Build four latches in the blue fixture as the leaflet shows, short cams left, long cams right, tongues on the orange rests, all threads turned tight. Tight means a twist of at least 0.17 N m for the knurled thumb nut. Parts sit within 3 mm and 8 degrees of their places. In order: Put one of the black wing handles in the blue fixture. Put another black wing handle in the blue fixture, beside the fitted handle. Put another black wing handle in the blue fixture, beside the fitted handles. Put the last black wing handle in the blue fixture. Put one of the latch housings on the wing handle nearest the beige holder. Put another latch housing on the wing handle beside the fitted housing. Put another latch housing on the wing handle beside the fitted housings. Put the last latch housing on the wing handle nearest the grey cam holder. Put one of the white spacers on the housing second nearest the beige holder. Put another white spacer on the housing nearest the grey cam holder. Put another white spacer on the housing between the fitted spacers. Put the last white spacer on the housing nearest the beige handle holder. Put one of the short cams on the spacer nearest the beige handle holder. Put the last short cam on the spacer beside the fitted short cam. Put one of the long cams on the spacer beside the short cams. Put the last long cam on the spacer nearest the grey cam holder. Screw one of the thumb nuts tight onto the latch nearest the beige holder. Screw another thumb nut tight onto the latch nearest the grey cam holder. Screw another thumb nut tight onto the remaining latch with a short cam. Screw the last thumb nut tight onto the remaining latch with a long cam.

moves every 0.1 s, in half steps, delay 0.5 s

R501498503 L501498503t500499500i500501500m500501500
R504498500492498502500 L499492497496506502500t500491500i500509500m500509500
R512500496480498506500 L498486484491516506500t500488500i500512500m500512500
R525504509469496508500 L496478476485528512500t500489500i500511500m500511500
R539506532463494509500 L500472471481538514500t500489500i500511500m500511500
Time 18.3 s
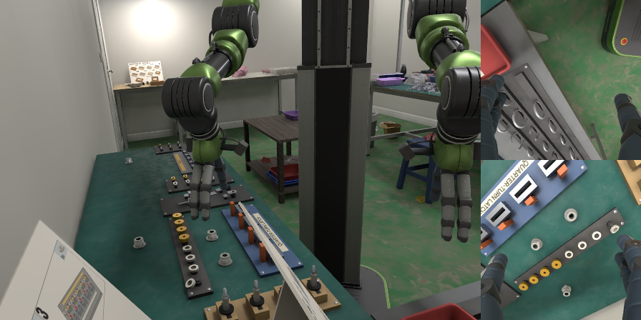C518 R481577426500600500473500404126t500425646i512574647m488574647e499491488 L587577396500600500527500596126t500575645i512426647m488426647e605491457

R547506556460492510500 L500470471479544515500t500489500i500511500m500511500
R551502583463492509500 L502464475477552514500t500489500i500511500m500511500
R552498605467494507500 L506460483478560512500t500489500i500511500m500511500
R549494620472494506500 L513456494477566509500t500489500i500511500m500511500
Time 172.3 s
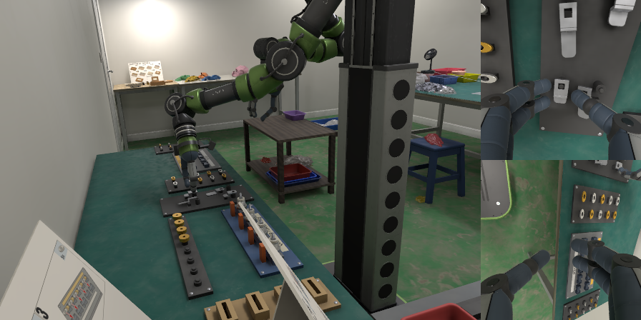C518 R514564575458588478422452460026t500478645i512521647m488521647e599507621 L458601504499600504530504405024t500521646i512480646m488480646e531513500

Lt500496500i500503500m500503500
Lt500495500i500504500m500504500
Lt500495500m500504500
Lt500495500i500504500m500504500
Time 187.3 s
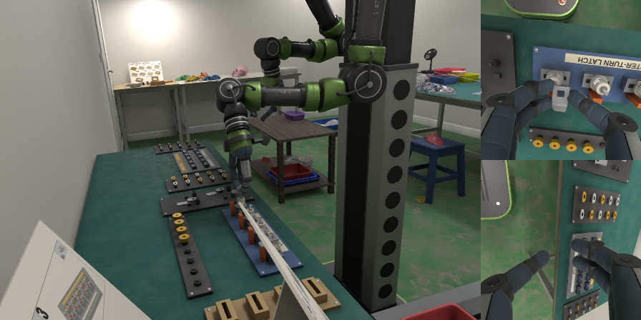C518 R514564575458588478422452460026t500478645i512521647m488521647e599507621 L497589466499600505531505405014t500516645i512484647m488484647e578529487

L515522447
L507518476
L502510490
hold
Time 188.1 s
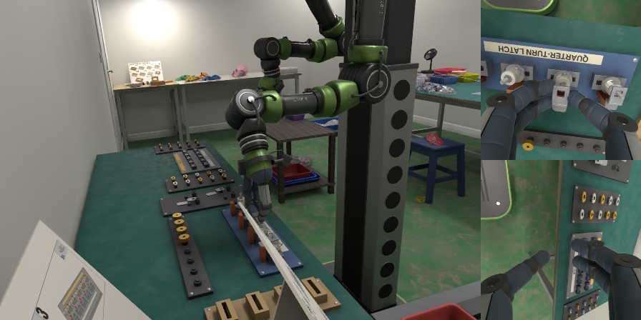C518 R514564574458588478422452460026t500478645i512521647m488521647e599507621 L505593436499600504532504405014t500516645i512484647m488484647e579529486

L502502501506498502500
L502504501508498503500
L500508500
L500510500
L500510500
L503510500t500490496i500510496
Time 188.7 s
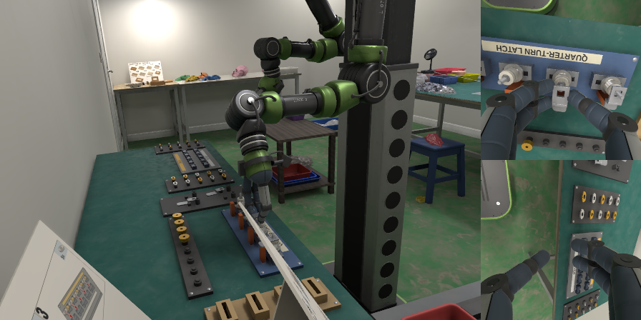C518 R514564574458588478422452460026t500478645i512521647m488521647e599507621 L505593435499600504532504405014t500516645i512484647m488484647e579529486

L502510501
L502512501
L500510500
L500508500
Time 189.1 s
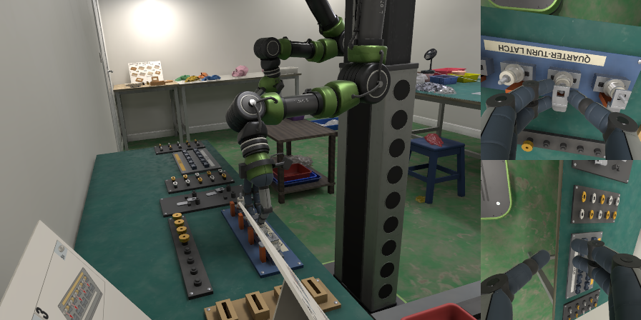C518 R514564574458588478422452460026t500478645i512521647m488521647e599507621 L505594436497600507533508406014t500516645i512484647m488484647e578529486

hold
hold
hold
hold
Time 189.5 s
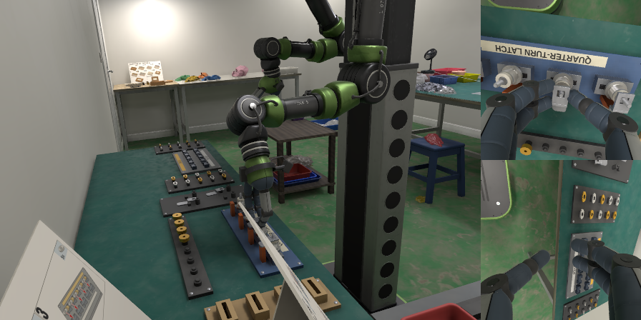C518 R514564574458588478422452460026t500478645i512521647m488521647e599507621 L505596436497600507533508406014t500516645i512485647m488484647e578529486

L502502501
L502504501
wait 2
L500502500
hold
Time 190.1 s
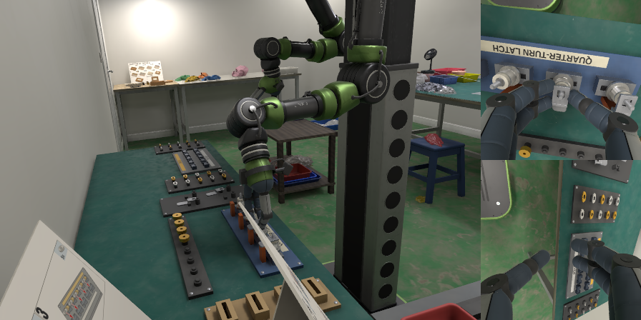C518 R514564574458588478422452460026t500478645i512521647m488521647e599507621 L505597435497600507533508406014t500516645i512485647m488484647e578529485

hold
Lt500491497i500509497m500510496
Lt500495498i500505498m500505498
Lt500499500i500501500m500500501
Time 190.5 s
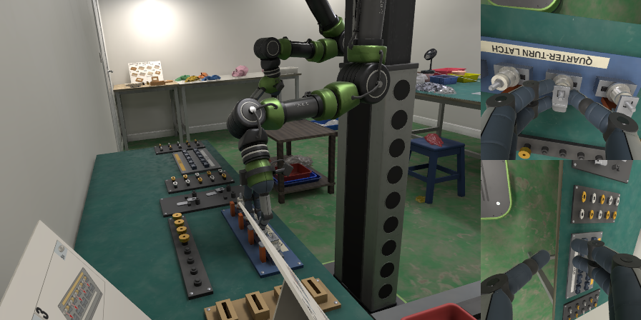C518 R514564574458588478422452460026t500478645i512521647m488521647e599507621 L505598436497600507533508406014t500516645i512485647m488484647e578529485

Lt500501500i500498500m500498500
Lt500503500i500497500m500497500
Lt500504500i500496500m500496500
Lt500505500i500495500m500495500
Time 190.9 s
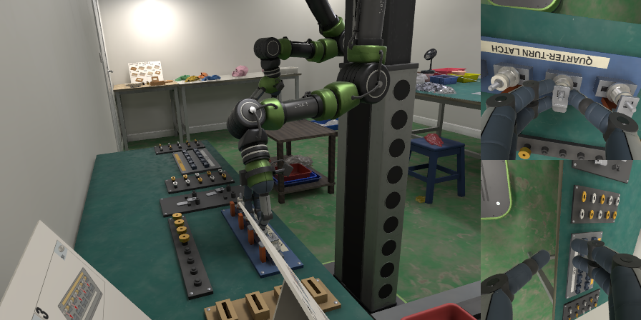C518 R514564575458588478422452460026t500478645i512521647m488521647e599507621 L505598436497600507533508406014t500516645i512485647m488485646e578529485

hold
hold
hold
hold
L502488501
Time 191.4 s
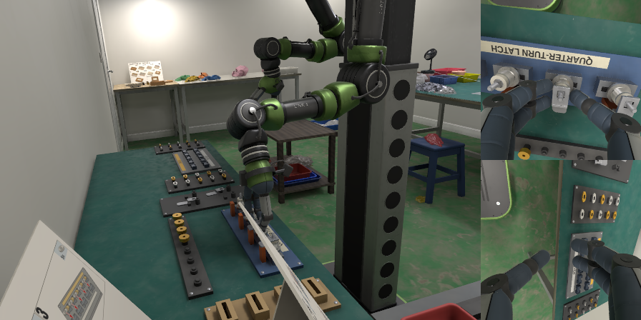C518 R514564574458588478422452460026t500478645i512521647m488521647e599507621 L505598436497600507533508406022t500520645i512481647m488481647e578529485

L502468501
L498444510
L492428529
L480428559500498500500
L469444590500496500500
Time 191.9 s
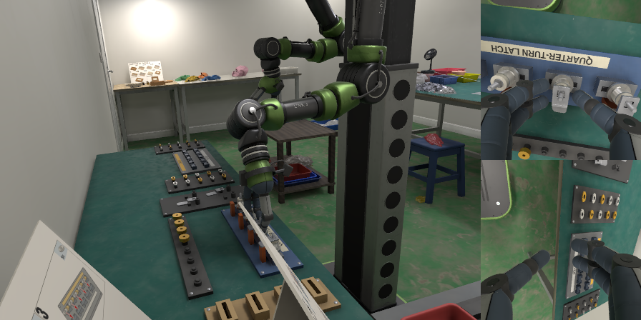C518 R514564574458588478422452460026t500478645i512521647m488521647e599507621 L505598436497600507533508406028t500523645i512478647m488478647e578529485

L460464613498494499500
L457482624
L455492627500494500500
L454498629499494504500
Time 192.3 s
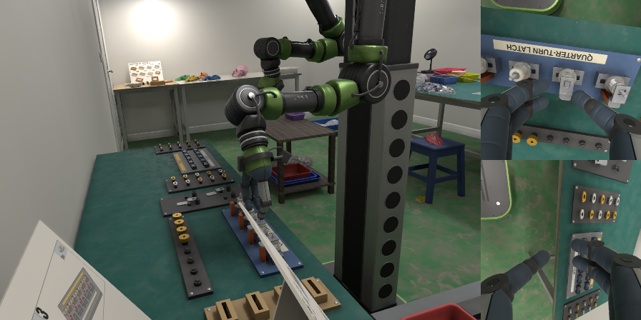C518 R514564574458588478422452460026t500478645i512521647m488521647e599507621 L504589438497600507533508406028t500523645i512478647m488478647e579529486

L454500629500494507500
L455502630499494512500
L455506630502494511500
L455512630503494510500
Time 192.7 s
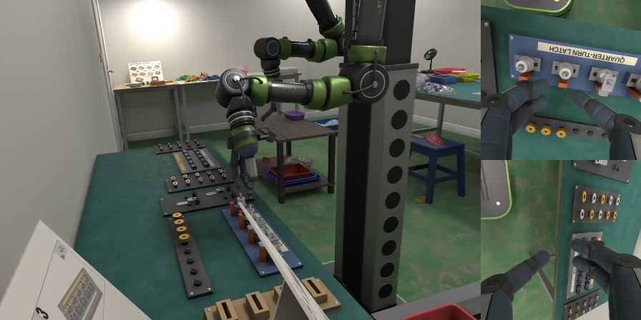C518 R514564575458588478422452460026t500478645i512521647m488521647e599507621 L498583457497600505535506407028t500523645i512478647m488478647e578529487

L456526626
L457540621503496502500
L460558609503496495500
L466572594502496487500
